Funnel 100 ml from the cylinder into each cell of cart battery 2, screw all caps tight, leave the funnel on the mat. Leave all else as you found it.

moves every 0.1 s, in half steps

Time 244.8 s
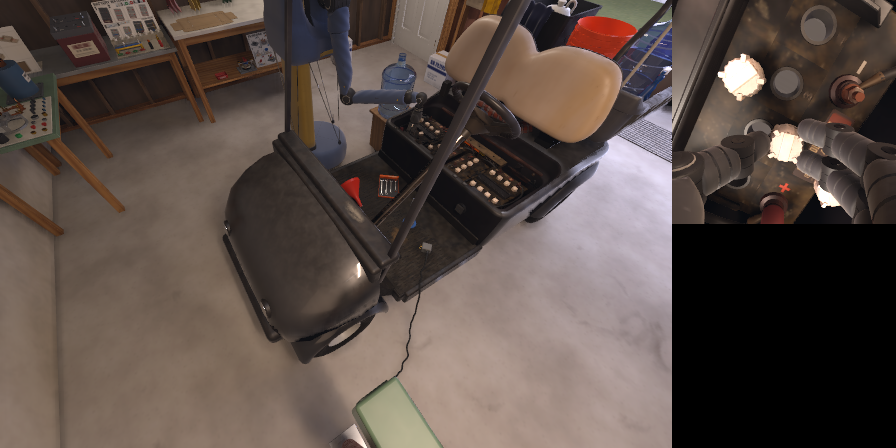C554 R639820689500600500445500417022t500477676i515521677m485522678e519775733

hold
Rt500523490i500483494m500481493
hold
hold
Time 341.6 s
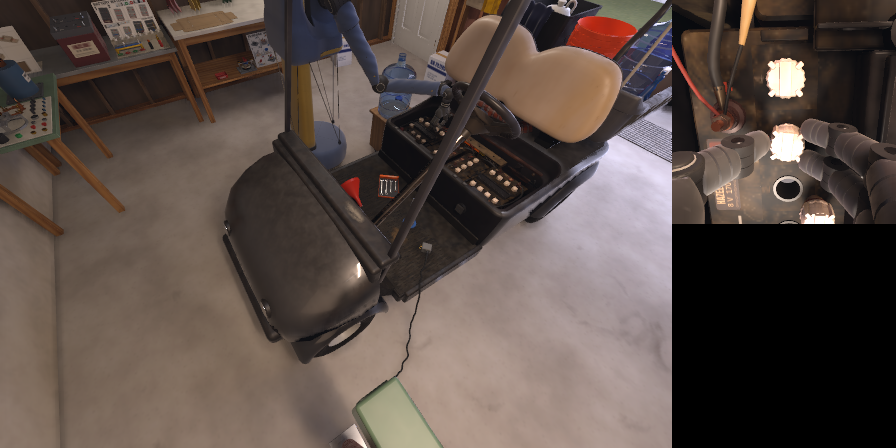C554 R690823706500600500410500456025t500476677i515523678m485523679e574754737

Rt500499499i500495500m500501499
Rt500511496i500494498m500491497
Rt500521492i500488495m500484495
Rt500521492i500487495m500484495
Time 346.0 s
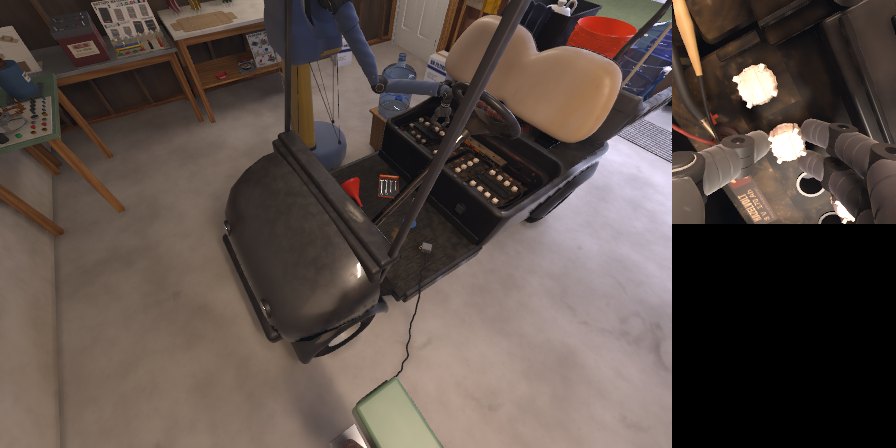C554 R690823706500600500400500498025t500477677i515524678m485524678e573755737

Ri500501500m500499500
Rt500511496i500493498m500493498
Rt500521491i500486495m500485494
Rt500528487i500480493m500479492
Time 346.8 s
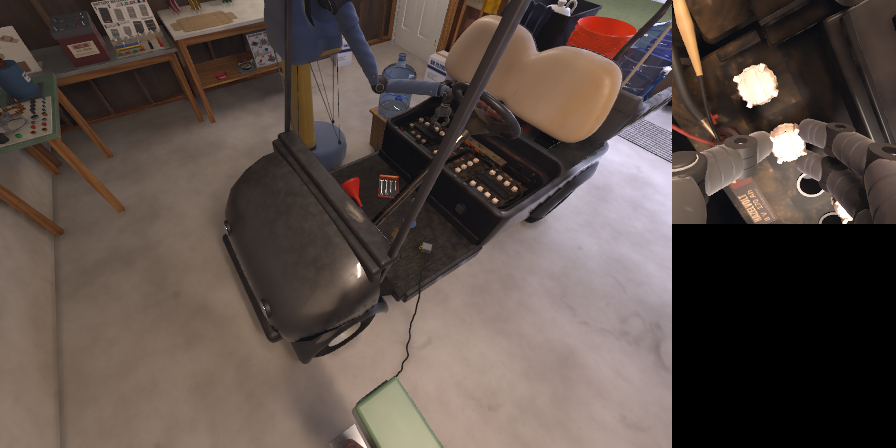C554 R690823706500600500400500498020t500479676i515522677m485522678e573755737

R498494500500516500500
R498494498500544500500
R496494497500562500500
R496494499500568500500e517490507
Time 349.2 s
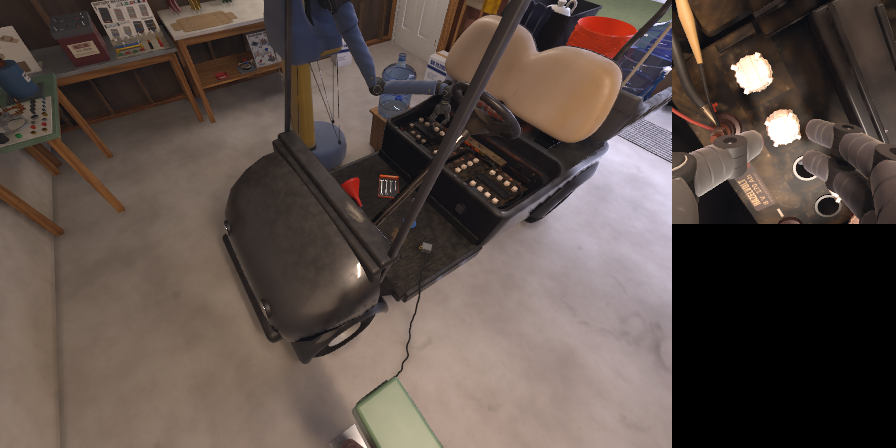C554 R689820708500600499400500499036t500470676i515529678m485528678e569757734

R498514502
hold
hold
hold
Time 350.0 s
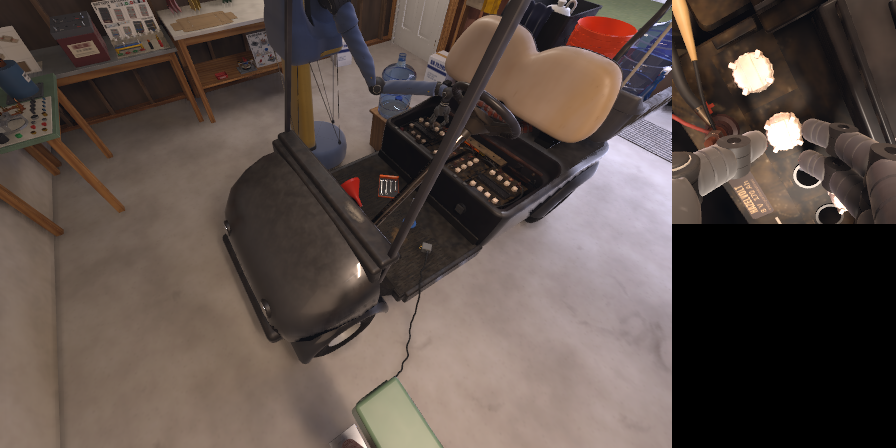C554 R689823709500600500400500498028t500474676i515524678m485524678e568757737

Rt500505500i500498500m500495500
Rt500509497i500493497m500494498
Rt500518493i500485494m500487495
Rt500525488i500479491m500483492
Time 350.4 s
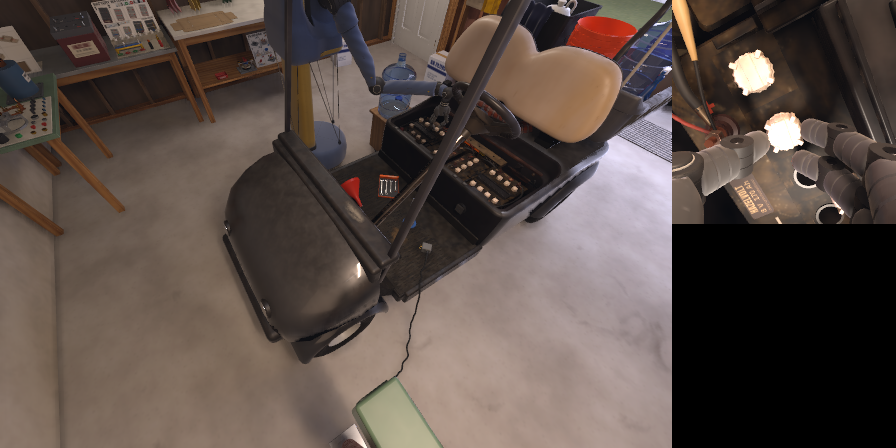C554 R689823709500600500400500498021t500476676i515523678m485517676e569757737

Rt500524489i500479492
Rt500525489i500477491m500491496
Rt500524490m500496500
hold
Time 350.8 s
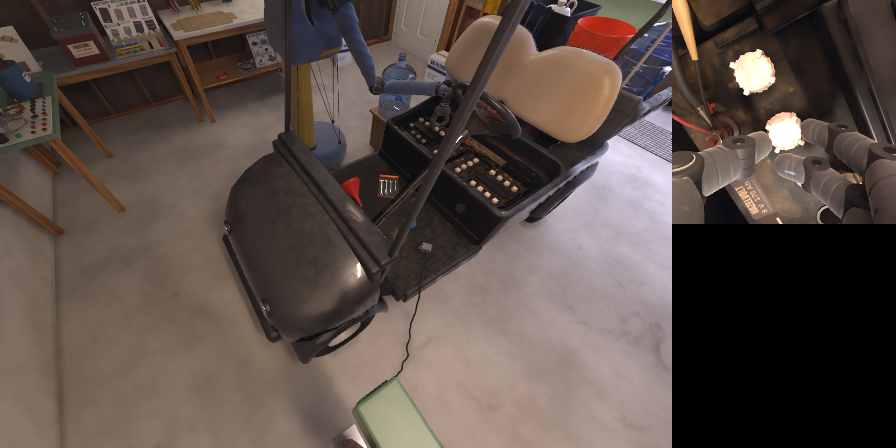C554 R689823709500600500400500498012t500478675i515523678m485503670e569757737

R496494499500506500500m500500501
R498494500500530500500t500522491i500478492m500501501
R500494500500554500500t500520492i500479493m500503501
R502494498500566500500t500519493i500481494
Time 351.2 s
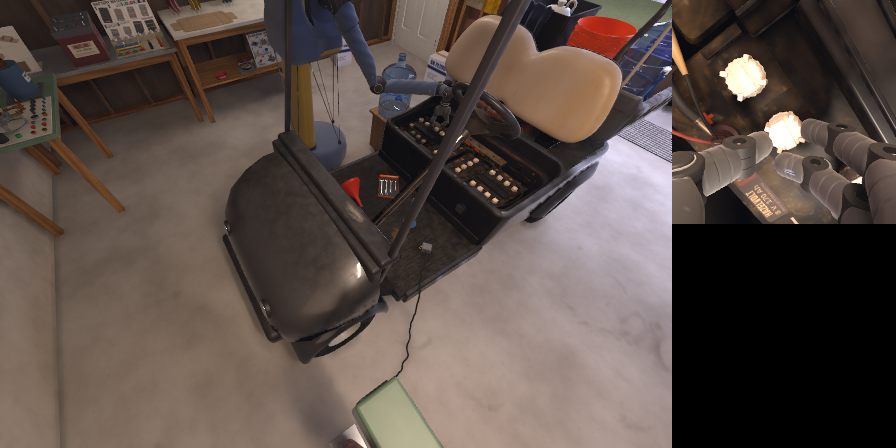C554 R689823709500600500402500519012t500479675i515523678m485503672e571756737

R502494498500566500500t500517493i500482494m500504501
R499494494500542500500t500514494m500503501
R497494493500516500500t500512495i500483494m500504501
R495494493t500511496i500484495m500503502
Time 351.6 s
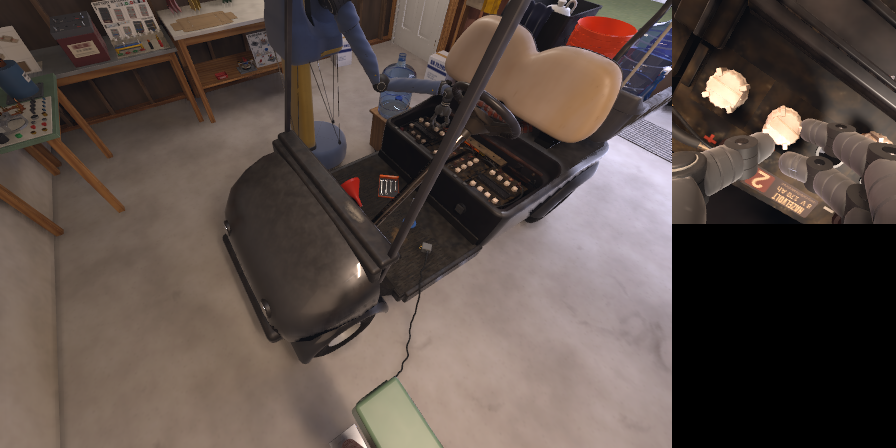C554 R690823709500600501412500547012t500480675i515523678m485507673e575753739

Rt500510496i500485495m500503501
Rt500508497i500488496
Rt500503499i500496499m500499499
R495492493t500499500i500501500m500499499
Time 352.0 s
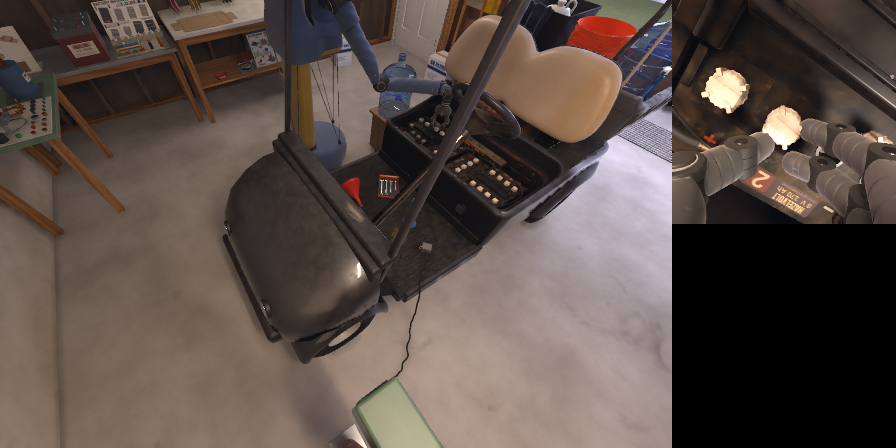C554 R690823710500600501412500547014t500480675i515523678m485509674e575753738

Rt500498500i500502500m500501500
R495492493t500497500i500503500m500503500
R495492495t500497499i500504499m500505500
R496492497t500488500i500510500m500518503
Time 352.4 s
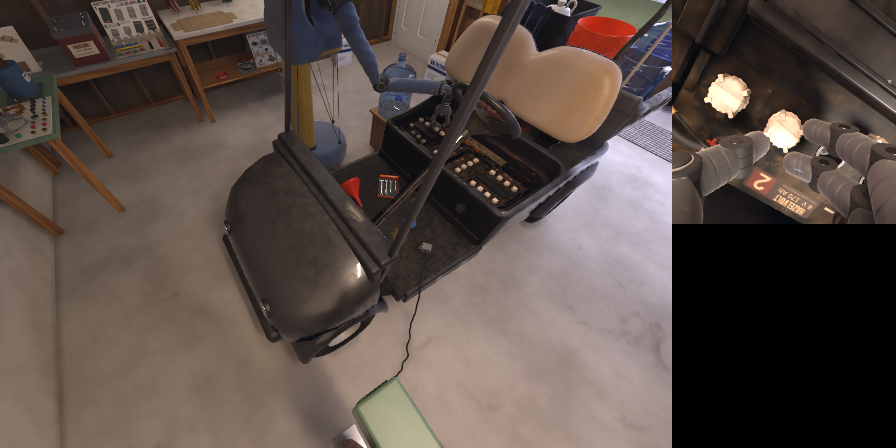C554 R690822708500600500412500548021t500475676i515526678m485511673e575753737

R496492499t500487500i500507500m500519504
R498490500i500505500m500517504
R498478500t500497501m500510502
R498466502500496500500t500501501
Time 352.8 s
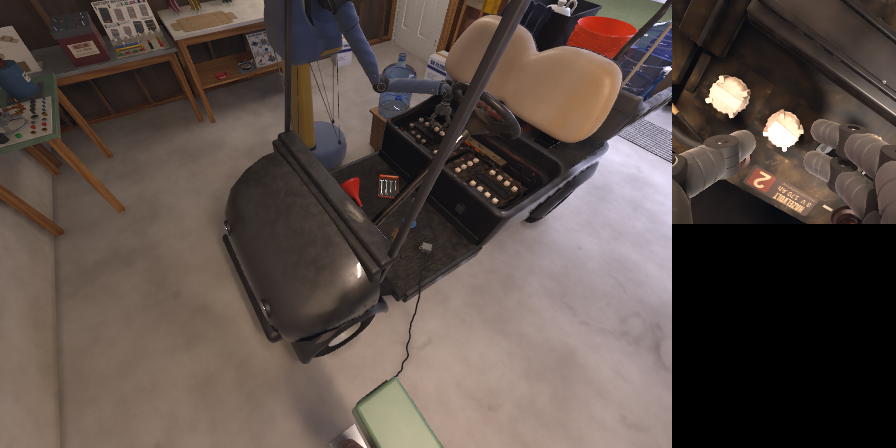C554 R690820708500600500412500548046t500463676i515533678m485530678e575753735

R493468503500468500500
R489478506500436500500m500502500
R484484507500416500500
R484490509502408500500
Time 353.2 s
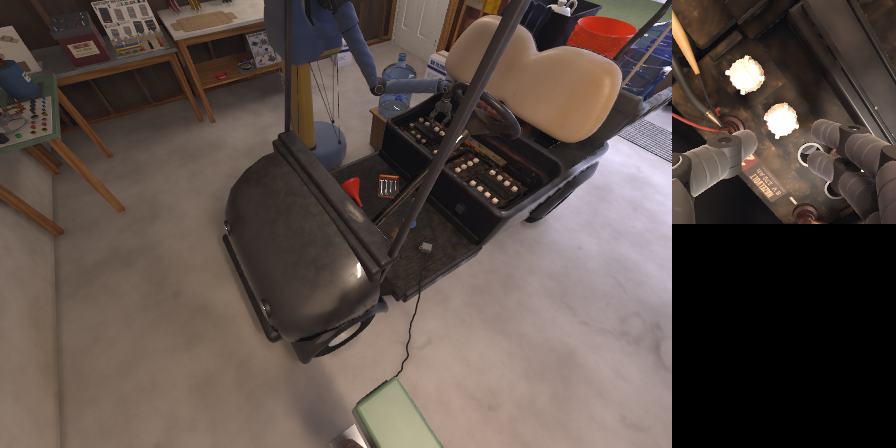C554 R688815710500600499400500507046t500465677i515533678m485533678e569756730

R484494511502406498500
R484494511500404498500
R484494509500404498500
R484494509500406500500
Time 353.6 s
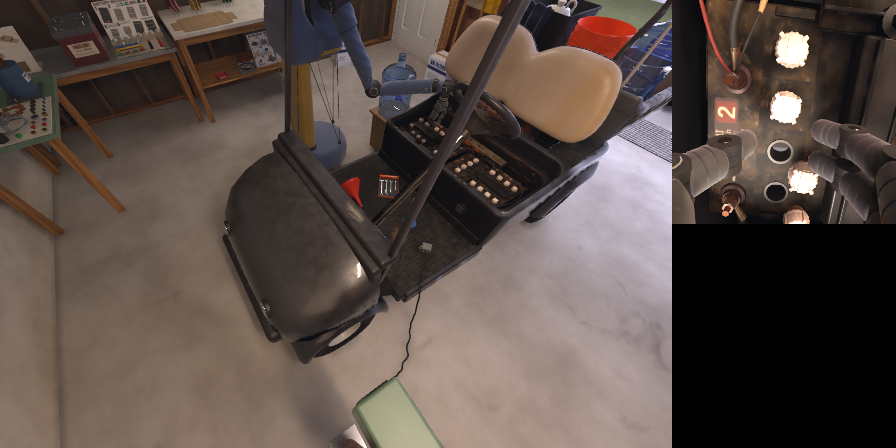C554 R685815712500600500422500437046t500465677i515533678m485534678e561761732

R482494509500406500500
R482494511502406498500
R470496521502416498500
R458496527500428500500
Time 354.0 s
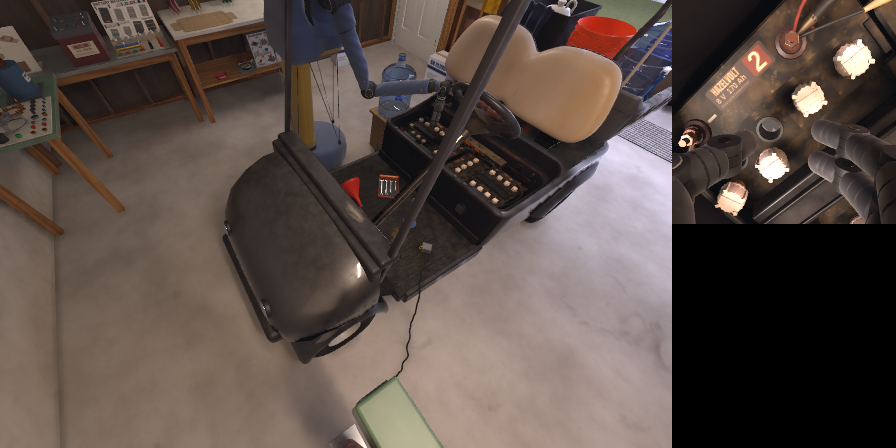C554 R680814715500600500482500402046t500465677i515533678m485534678e554765736

R456496526500448500500
R463496522500468500500
R479498514500484500500
R493496505
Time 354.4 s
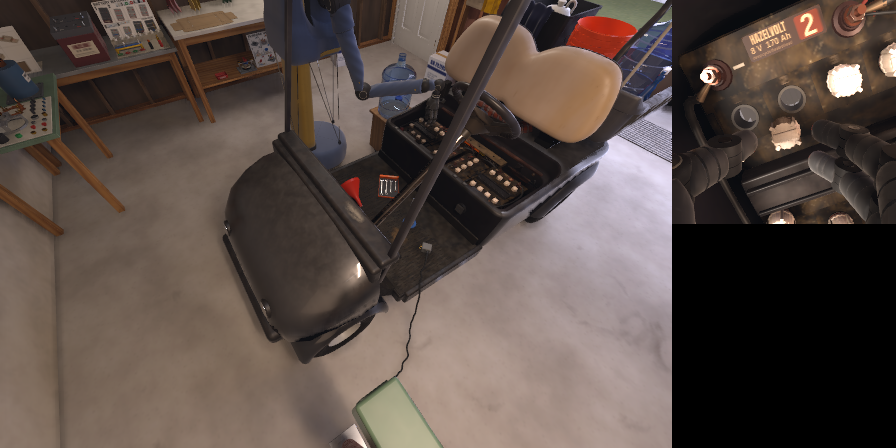C554 R673814720500600499511499401046t500465677i515533678m485534678e546768738

hold
hold
R500512500t500505499i500496500m500497500
R500528500t500506499i500495500m500496500
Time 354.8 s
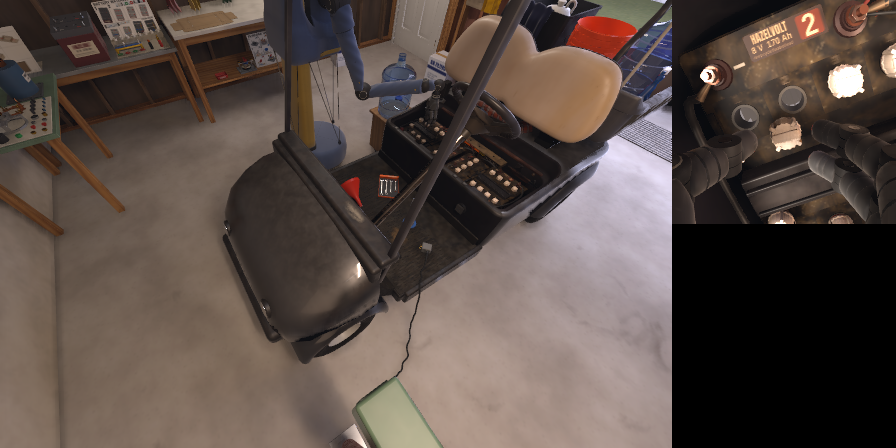C554 R673816719500600500511500401045t500465677i515533678m485533678e546768739

R498526502t500506500i500495500m500496500
R498514502t500504500i500495500m500496500
R498504500t500504500i500495500m500496500
Rt500505500i500495500m500496500
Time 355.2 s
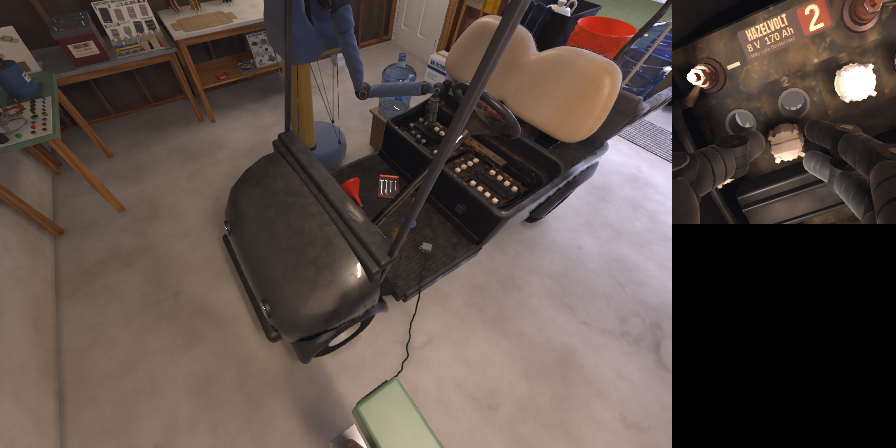C554 R673820719500600500511500401033t500472676i515527678m485528678e546768740

Rt500505500i500495500m500496500
Rt500504500i500495500m500496500
Rt500505500i500495500m500496500
R502494500502502500500t500499500i500500499m500496500
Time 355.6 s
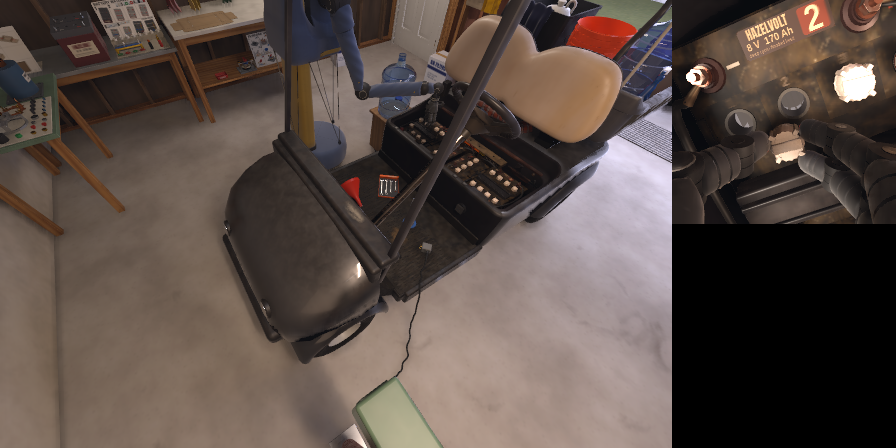C554 R673820719500600500511500401024t500476677i515522678m485524678e545768740

R514486501502512500500t500501499i500499499m500501500
R526478501500524500500t500511496i500491497m500493498
R535486498498534500500t500521492i500485495m500487495
R535498497500534500500t500525489i500480493m500481493
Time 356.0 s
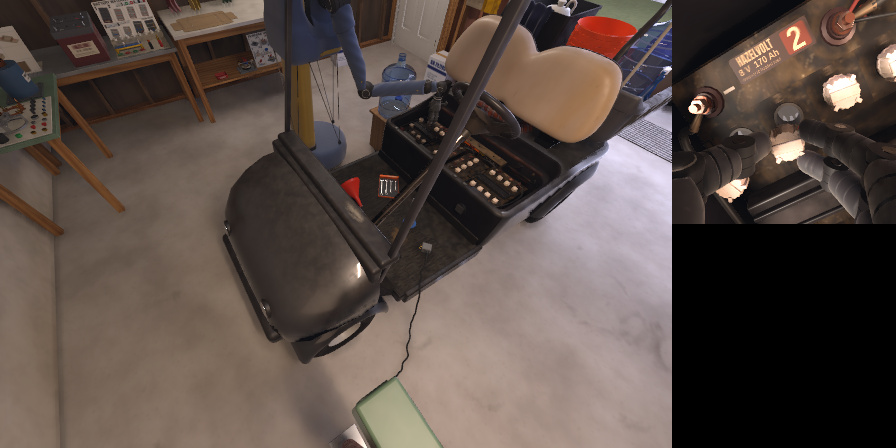C554 R679818719500600500494500400021t500478676i515521678m485523678e552766739

R523500498500520500500t500525488i500479492m500480492
Rt500524489m500480493
R498496500498502498500
hold
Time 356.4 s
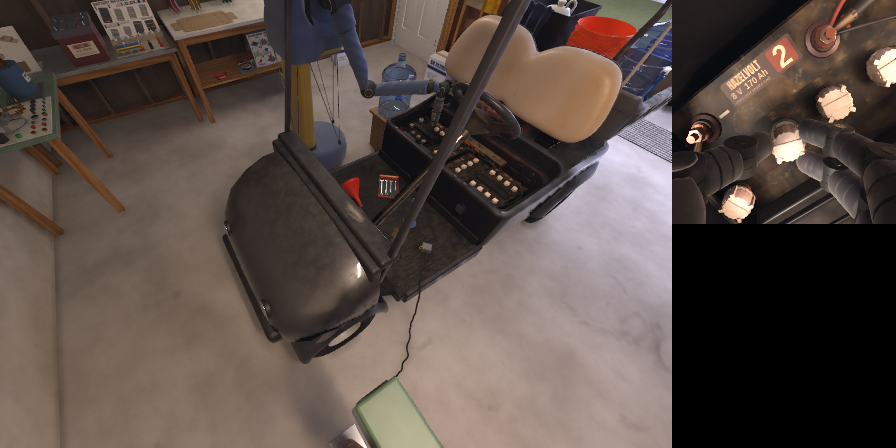C554 R682819719500600500484500401020t500479675i515521677m485523677e555765739

Rt500522491i500480493m500482494
R500500502t500516494i500485495m500486496
R501504504
R499508504
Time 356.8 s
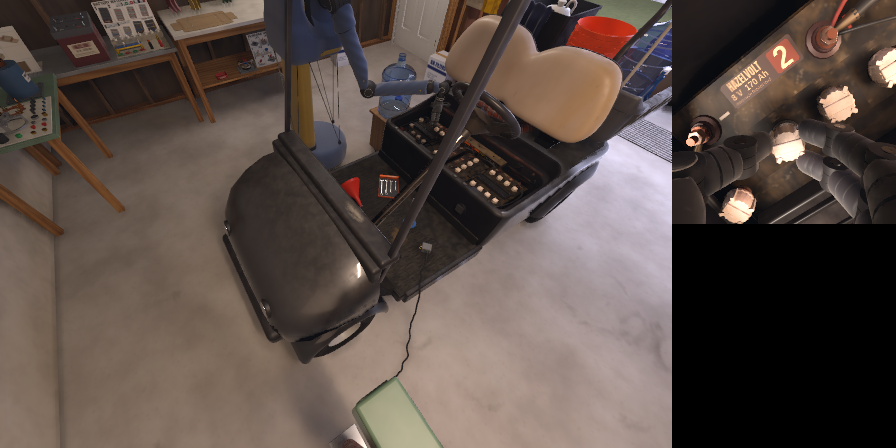C554 R682819719500600500484500401020t500479676i515521678m485523678e555765739

R498510502
R498512500
R498514502500504500500t500518493i500484495m500485495
R500514502500530500500t500520492i500482494m500483494
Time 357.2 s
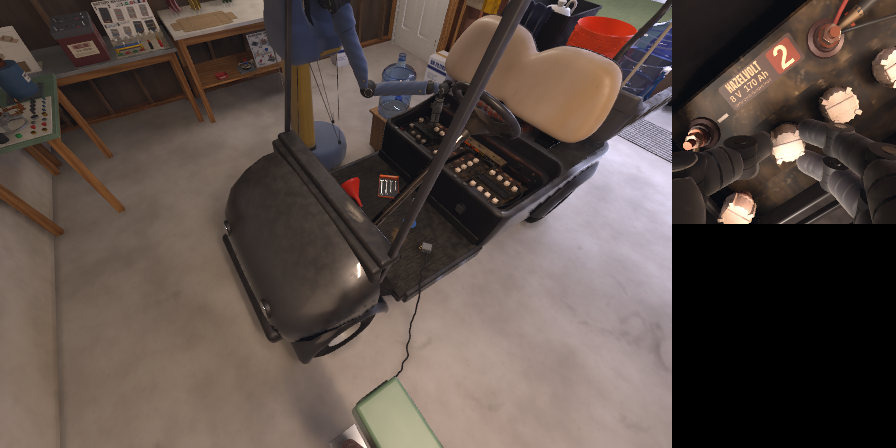C554 R682821719500600500483500401020t500479675i515521678m485523678e555765740

R502512500500558500500t500523490i500480493m500482493
R502512500500568500500t500524489i500479492m500480492
R500512498500572500500m500480493
R500512498500572502500t500523490e514496501
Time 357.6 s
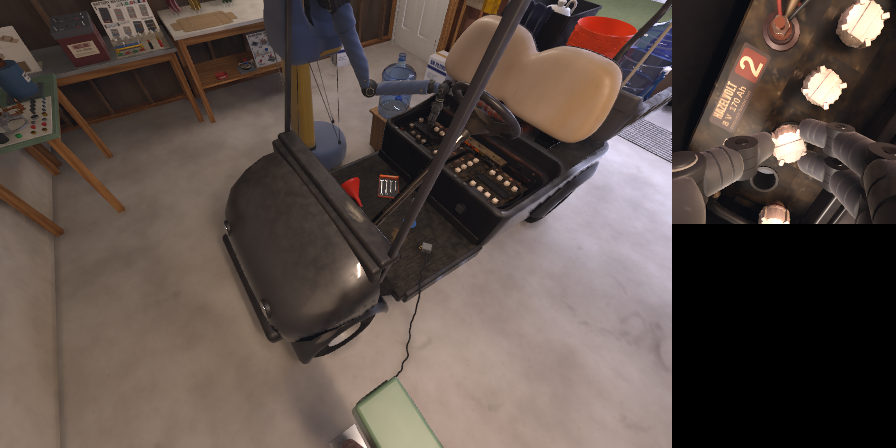C554 R682821719501600501439501421019t500481674i515522678m485524677e557763739

R500510498500572502500e515494499
R498510498498572500500
R498510498498572500500
R498510500500572500500
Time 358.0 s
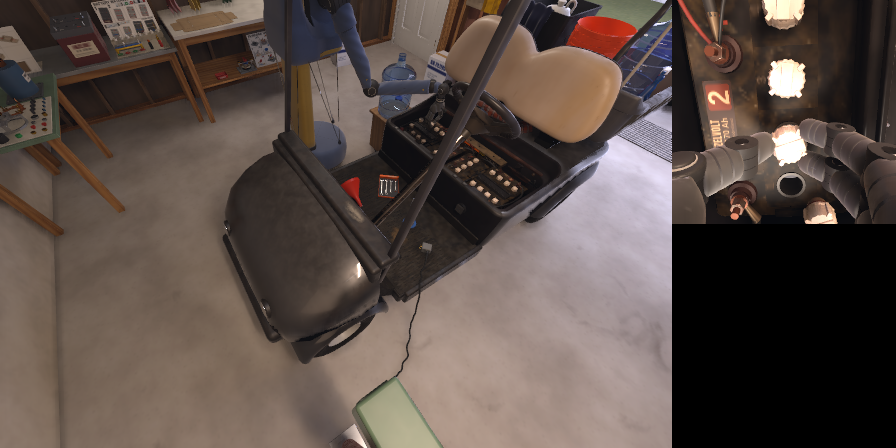C554 R683821719501600501407501464019t500481674i515522678m485524677e560762737

R498510500500572500500
R500510500498572502500
R500500500498572502500
R500498500500572500500
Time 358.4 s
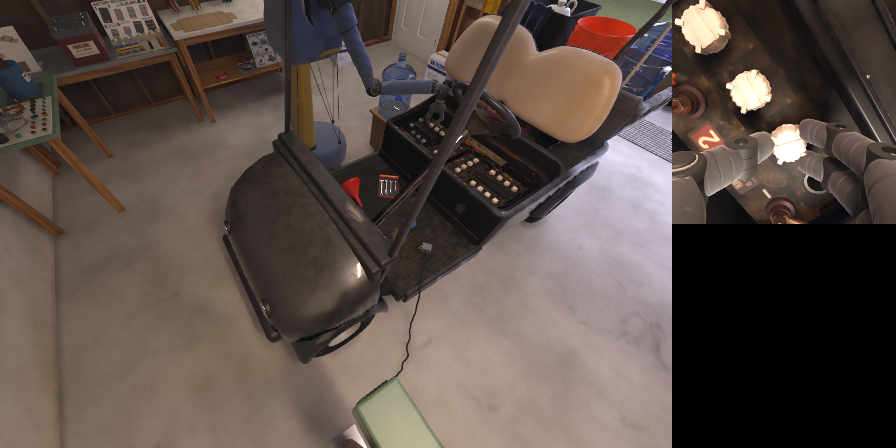C554 R682823718500600500402500519020t500480675i515521677m485523677e565760735

R500498500500566498500e514492511
R500498502498540498500
R500498502
R500498502500502500500
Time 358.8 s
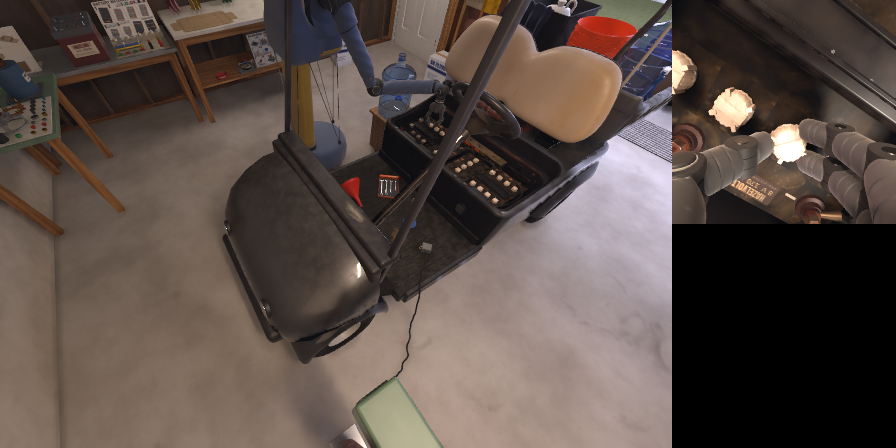C554 R682823718500600500412500548020t500480675i515522677m485523677e566759734

hold
hold
R500498502500524498500
R500498502500548498500e509496516
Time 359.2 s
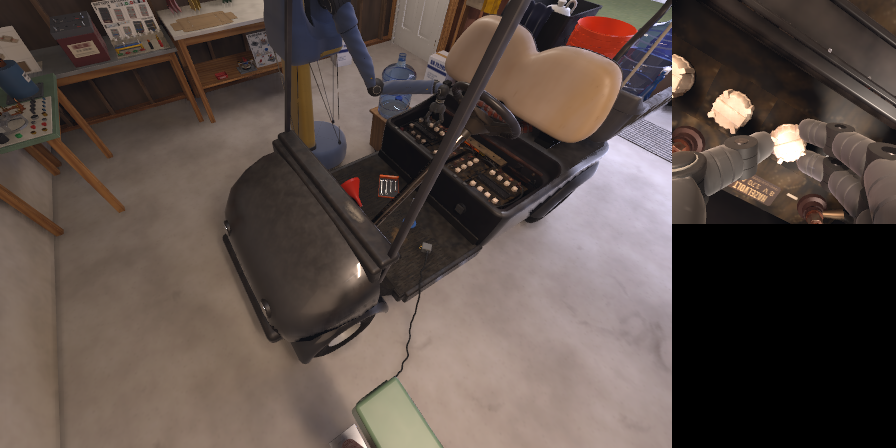C554 R682823718500600501416500555020t500480675i515522677m485523677e567758734

R500498502498556498500
R500498502498554500500e508496514
R500498502500532500500
R500498502500510498500
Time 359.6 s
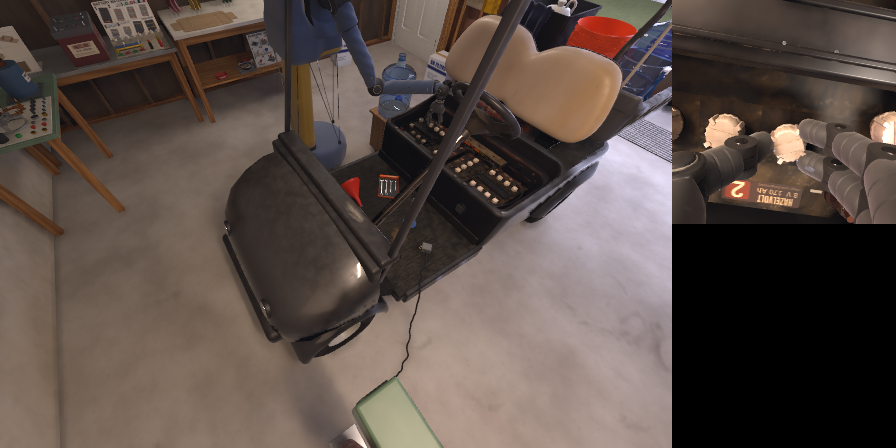C554 R682823718499600500440499580020t500480675i515522677m485523677e567758734

hold
hold
R502496502t500512495i500489497m500490497
Rt500499500i500499500m500499500
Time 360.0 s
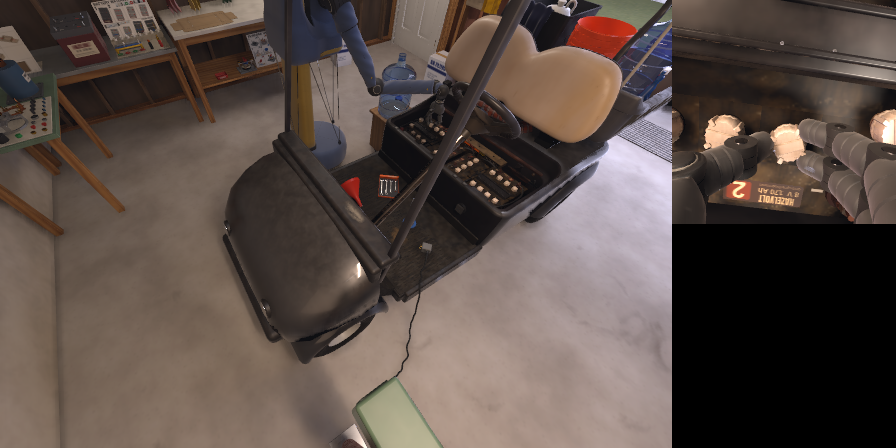C554 R682823718500600500441500581020t500480675i515522677m485523677e567758734

R500494502t500498500i500501500m500501500
R500490502t500498500i500503500m500503500
R502478502t500497500i500504500m500504500
R500466502500492500500t500495500i500504500m500505500
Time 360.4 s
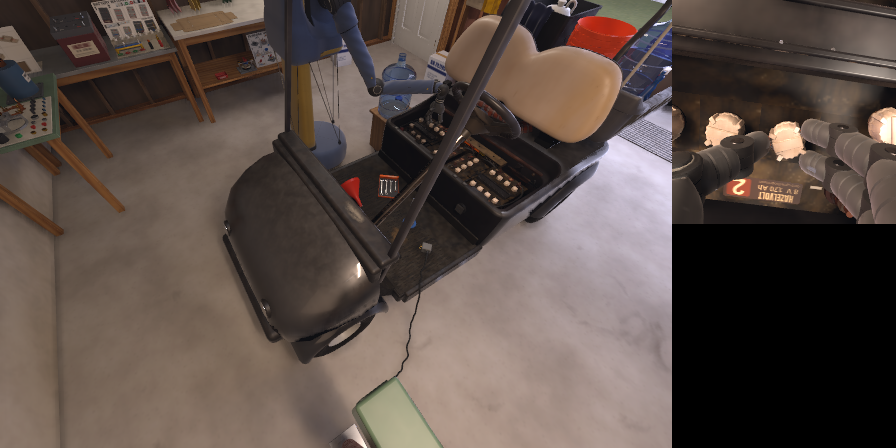C554 R682821718500600500441500581026t500476676i515525678m485526678e567758732

R498470500500460500500t500494500i500504500m500502500
R498482502500426500500m500501500
R497490504500410500500i500501500
R497494504500404498500t500499501
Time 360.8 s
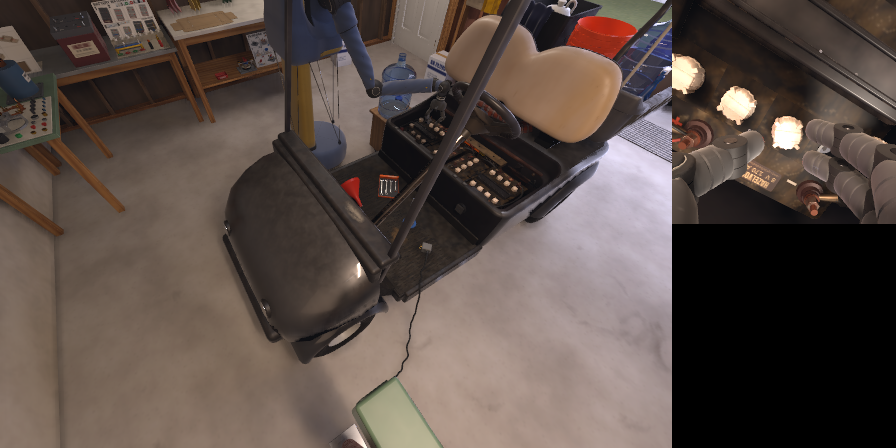C554 R682817718499600500410500544035t500471676i515529678m485528678e563759730

R496496501500404498500
R496496501500404498500
R498498502500404498500
R500498502500406498500
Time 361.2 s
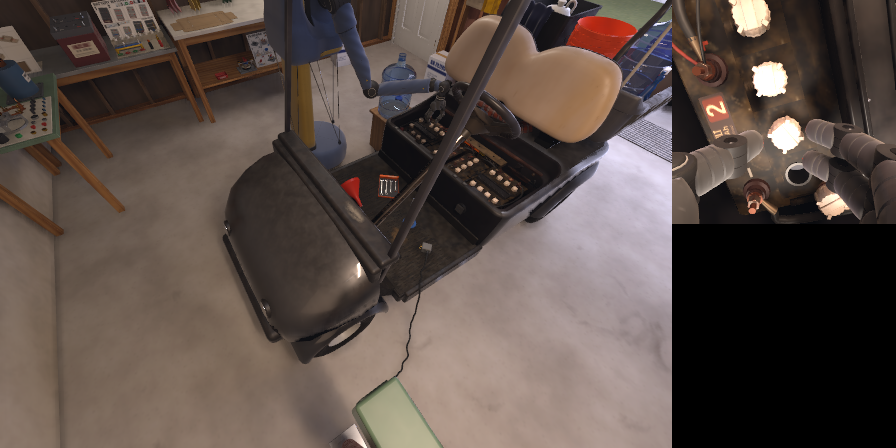C554 R682817718500600500405500470036t500470677i515528678m485528678e558762734

R497502504500410498500
R497504504500418498500
R498516502500450498500
R498526502500482498500
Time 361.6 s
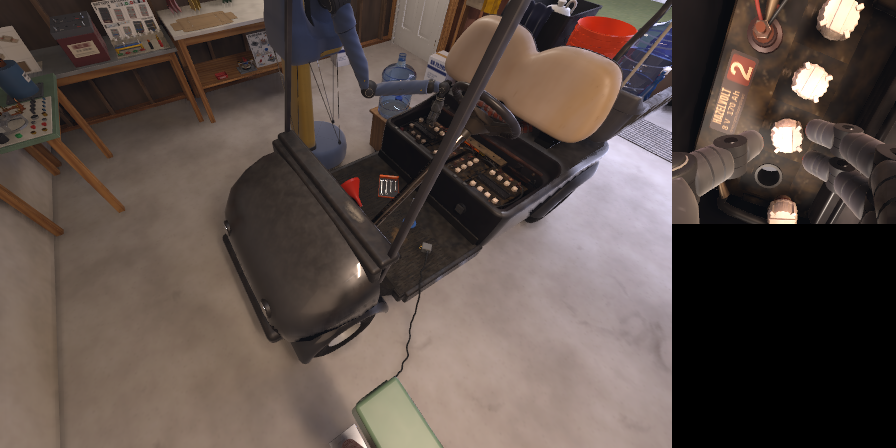C554 R682820719500600500436500423036t500470677i515528678m485528678e556764739

R498518500
hold
hold
hold
